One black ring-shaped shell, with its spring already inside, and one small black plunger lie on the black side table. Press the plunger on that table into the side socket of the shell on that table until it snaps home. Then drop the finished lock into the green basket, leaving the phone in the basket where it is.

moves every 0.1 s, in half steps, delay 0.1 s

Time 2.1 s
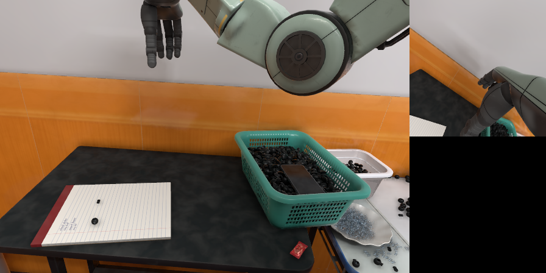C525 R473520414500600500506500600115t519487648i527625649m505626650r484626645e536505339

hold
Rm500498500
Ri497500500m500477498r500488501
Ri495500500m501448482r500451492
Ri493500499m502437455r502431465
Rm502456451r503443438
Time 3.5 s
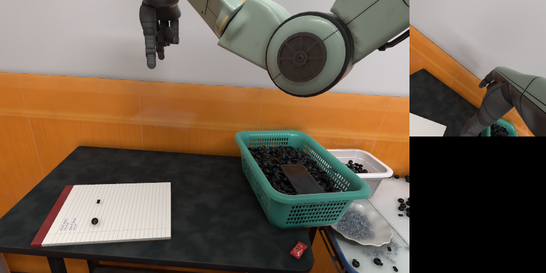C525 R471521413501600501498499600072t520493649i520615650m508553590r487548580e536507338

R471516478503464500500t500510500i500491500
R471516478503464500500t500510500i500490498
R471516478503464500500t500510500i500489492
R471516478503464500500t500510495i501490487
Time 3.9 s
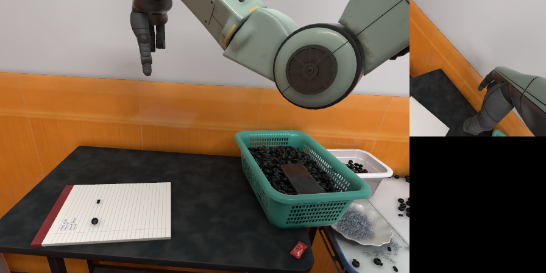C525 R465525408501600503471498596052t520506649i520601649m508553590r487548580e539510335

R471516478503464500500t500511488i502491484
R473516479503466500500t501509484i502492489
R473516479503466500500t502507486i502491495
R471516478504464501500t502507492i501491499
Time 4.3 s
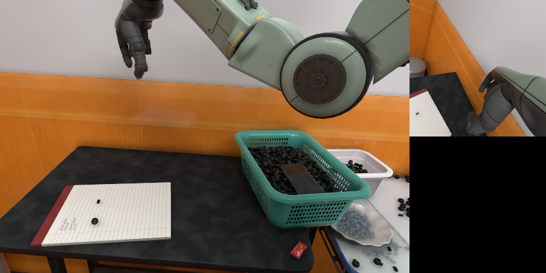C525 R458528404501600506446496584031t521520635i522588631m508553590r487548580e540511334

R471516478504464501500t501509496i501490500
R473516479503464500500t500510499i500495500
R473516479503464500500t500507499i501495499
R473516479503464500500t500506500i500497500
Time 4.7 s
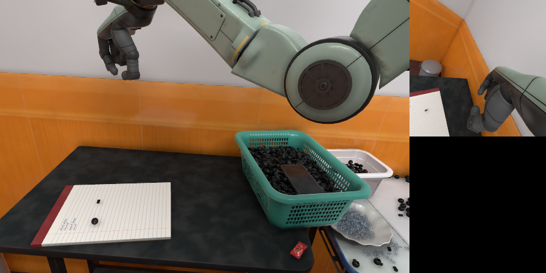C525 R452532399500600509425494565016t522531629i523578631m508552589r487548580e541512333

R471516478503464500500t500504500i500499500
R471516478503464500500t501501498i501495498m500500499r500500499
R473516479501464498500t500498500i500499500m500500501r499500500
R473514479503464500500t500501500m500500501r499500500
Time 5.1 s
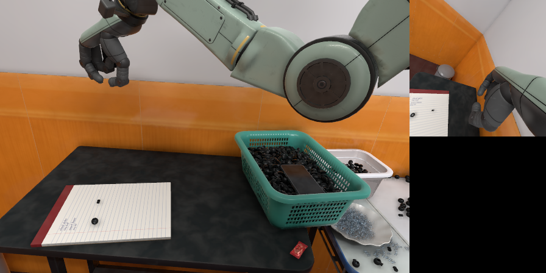C525 R445536394499599512409494542009t523535628i524574630m508552589r487548579e540511334

R472514481502464501500t500502500i500498500m500500499r500501500
R473516479500464500500t500508497i501492497m500500496r501501497
R473516479503464500500t500502500i500501500m500500501r501500500
R473516479503464500500m500500502r500499501
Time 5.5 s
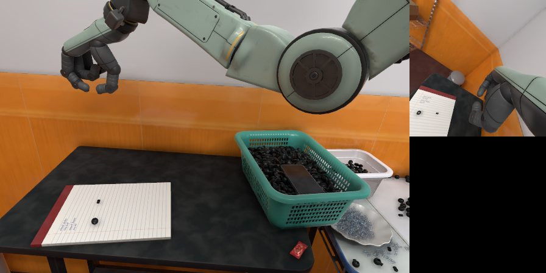C525 R439539390496599513401494515003t523539627i525570629m508552587r487549578e538509336

R475512483503470500500
R483508487502478501500
R490504493500488500500
hold
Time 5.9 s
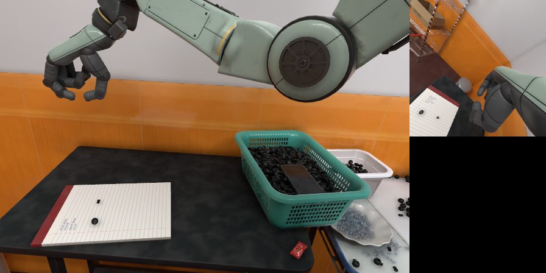C525 R434542386494599514400495494007t522538628i524575630m508552590r487548579e535506338

hold
hold
R500504500
R500510500e501512498
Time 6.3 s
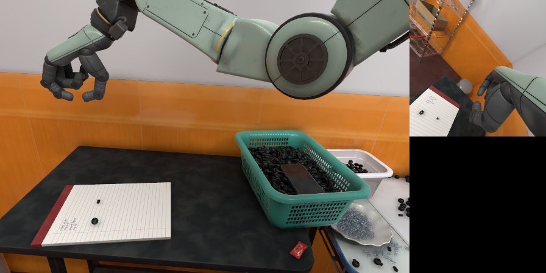C525 R433542386494599514400495493007t522538628i524575630m508552590r487548579e535506338

R501520498e500522500
R501528498e500532500
R500536500e500538500
R500546500e502542501
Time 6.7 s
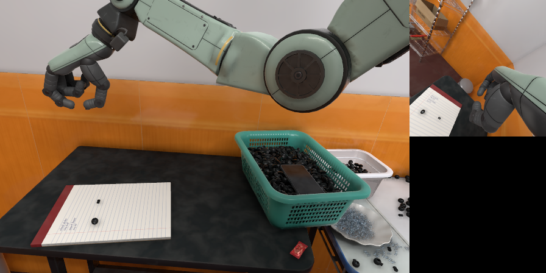C525 R434548386494599514400495493007t522538628i524575630m508552590r487548579e535513337

R500552500e503542500
R500548500e503540500
R500540500e502540501
R502538501e500542500
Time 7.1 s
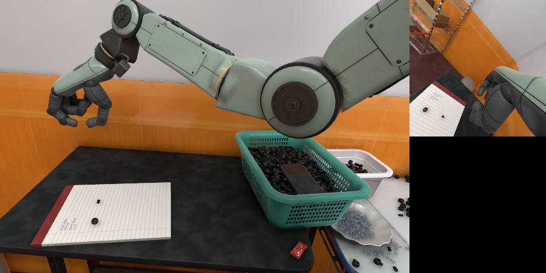C525 R433559386494599514400495493007t522538628i524575630m508552590r487548579e536522337

R502538501e500542500
R500540500e500542500
R500542500e500542500
R500544500e500542500
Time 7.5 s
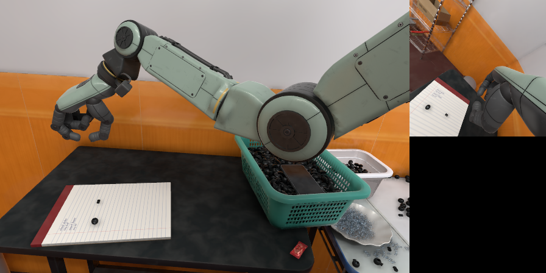C525 R434567386494599514400495493007t522538628i524575630m508552590r487548579e536529337

R500540500e500542500
R501542498e500542500
R500540500e500540500
R500540500e500540500
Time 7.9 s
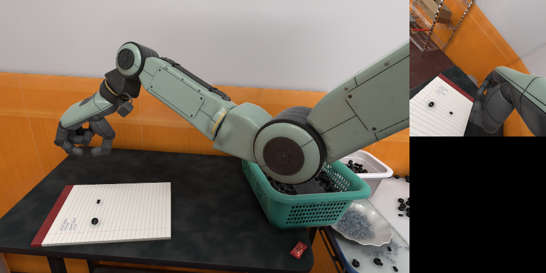C525 R434578386494599514400495493007t522538628i524575630m508552590r487548579e536541337

R500540500e500542500
R501540498e500542500
R500540500e500540500
R500540500e500540500
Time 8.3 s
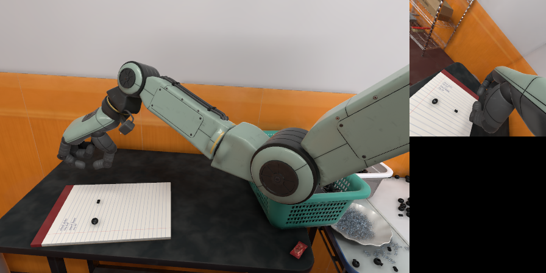C525 R433587386494599514400495493007t522538628i524575630m508552590r487548579e535550337

R500538500e500540500
R500540500e502540501
R502538501e500540500
R502534501e500540500
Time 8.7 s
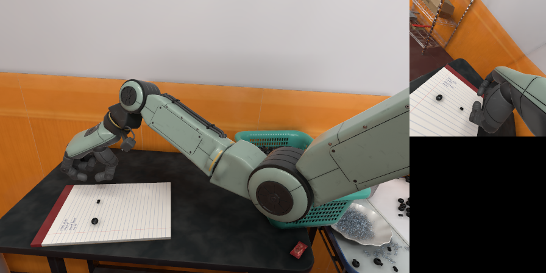C525 R434596386494599514400495493007t522538628i524575630m508552590r487548579e535559337

R500526500e499538502
R500518500e499526502
hold
hold
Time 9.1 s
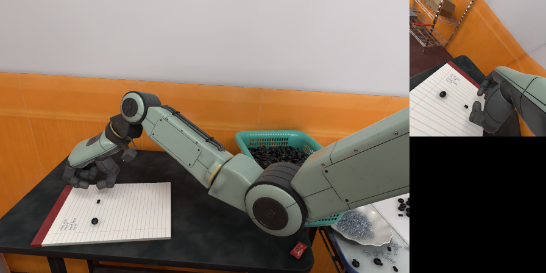C525 R434600386494599514400495493007t522538628i524575630m508552590r487548579e535564338

hold
hold
hold
hold
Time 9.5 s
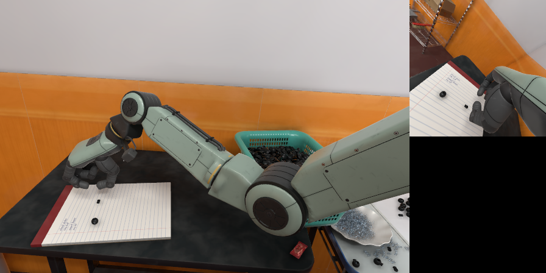C525 R434600386494599514400495493007t522538628i524575630m508552590r487548579e535564338

hold
hold
hold
hold
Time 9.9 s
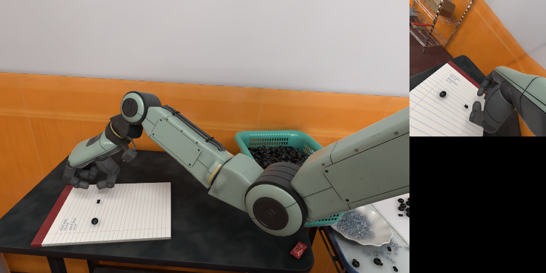C525 R434600386494599514400495493007t522538628i524575630m508552590r487548579e535564338

hold
hold
hold
R502514497500498500500
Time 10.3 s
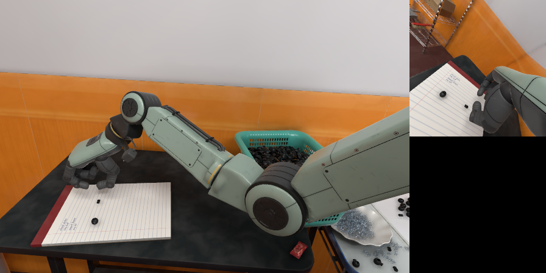C525 R434600386494599514400495493007t522538628i524575630m508552590r487548579e535564338

R506526495500496500500
R506532495
R505532496500498500500
R504532495500496500500
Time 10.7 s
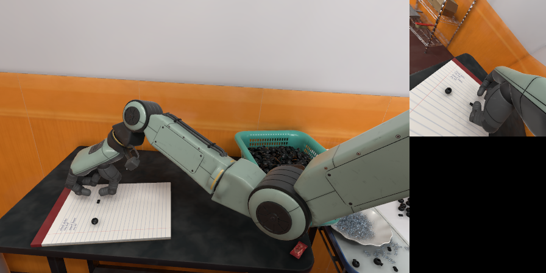C525 R435607385494599513401495491007t522538628i524575630m508552590r487548579e537566337

R502532497
R503524500500498500500
R503512500
hold
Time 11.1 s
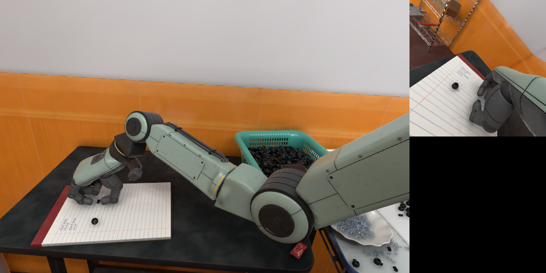C525 R435611385494599513401495489007t522538628i524575630m508552590r487548579e538567336

R500502500
hold
R500502500
hold
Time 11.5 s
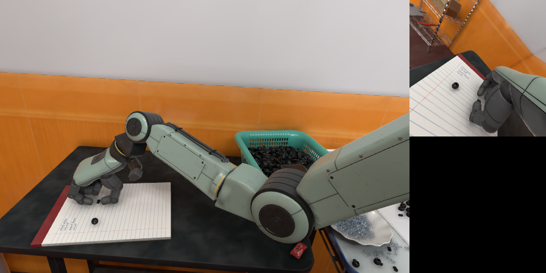C525 R435611385494599513401495489007t522538628i524575630m508552590r487548579e538567336

hold
Rt499499501
Ri499501501
hold
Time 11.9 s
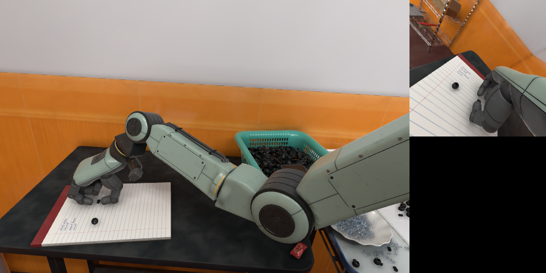C525 R435611385494599513401495489007t522538628i524575630m508552590r487548579e538567336

hold
hold
hold
hold
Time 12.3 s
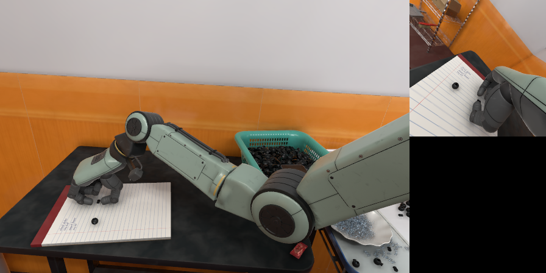C525 R435611385494599513401495489007t522538629i524575631m508552590r487548579e538567336

hold
Rt500499501
hold
hold
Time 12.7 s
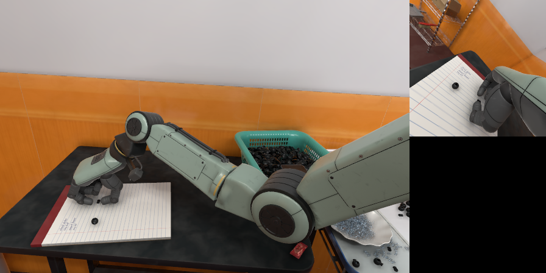C525 R435611385494599513401495489007t522538629i524575631m508552590r487548579e538567336

R500500500t500502500i500498500
R500498500t500504500i500495500
Rt500504500
Rt500503500i500495500
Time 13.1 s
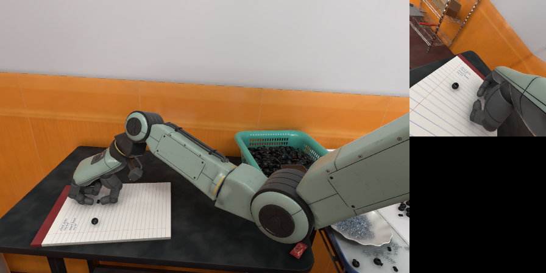C525 R435611385494599513401495489002t522541629i524571631m508552590r487548579e538567336

Rt500503500i501495500
Rt500503500i501495500
Rt500504500i501495500
Rt500504500i500496500
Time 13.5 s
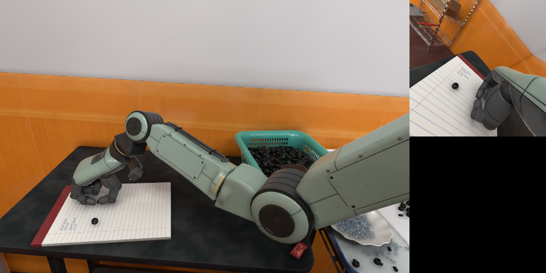C525 R435611385494599513401495489000t522544629i525566631m508552590r487548579e538567336

Rt500500499i500499500
Rt501502498i501497498m500500499r500500499
Rt501503497i501496497m500499496r500500496
hold
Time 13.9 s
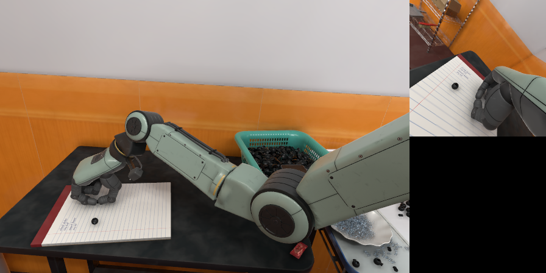C525 R435611385494599513401495489000t522544629i525565631m508552588r487548578e538567336

Rt500505498i500496498m500500496r500500496
Rm500500496r500500497
Rm500500496r500500497
Rm500500496r500501497
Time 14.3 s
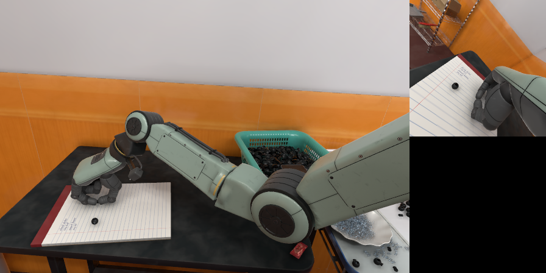C525 R435611385494599513401495489000t522544629i525565631m508552583r487548573e538567336

hold
Rt501503498i501497498m500501498r500501498
Rt501503499m500501500r500501500
R501494498502504501500
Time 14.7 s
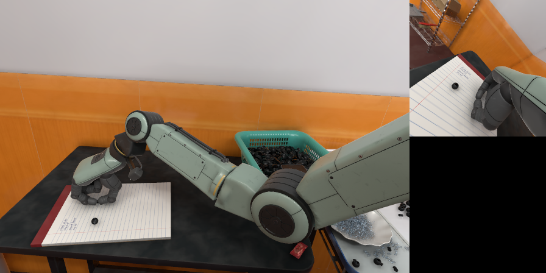C525 R435611385494599513401495489000t522544629i525565631m508553580r487550571e538567336

R502484494504510501500m500500502r500500502
R503480482507518498500
R506480466508526496500
R509486456511530496500
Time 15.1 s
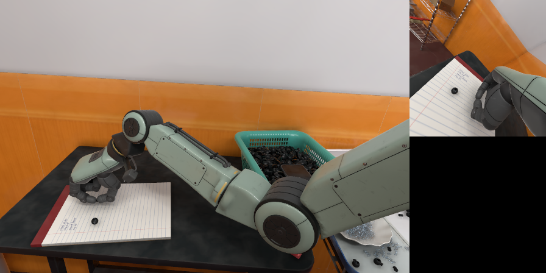C525 R436608382496598517400496500000t522544629i525565631m508553582r487550573e539569333

R510490455512530497500
R510496460510526497500t500504498
R508498470507520498500i500496498m500500499r500501499
R503500482504512498500m500500498r500501498
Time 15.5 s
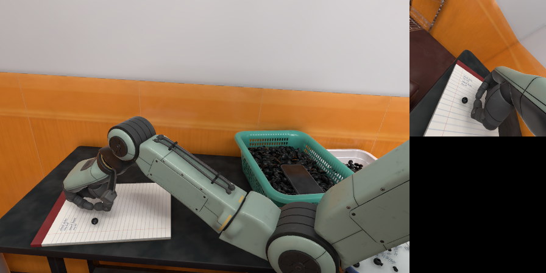C525 R438606373503597525403497522000t522544629i525565631m508553581r487550572e542575322

R500500493t501505498m500501497r500501498
R500500500501500498500t501504498r500500498
R500500500t501503499i501497499m500500501r500499500
Rr500499501
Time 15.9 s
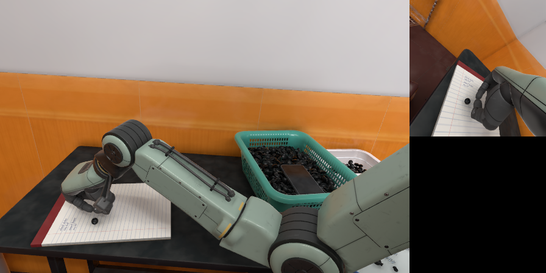C525 R439606372504596526403497524000t522544629i525565631m508553579r487550570e542575321

Rm500499502r500500502
Rt500503498r500500502
hold
hold
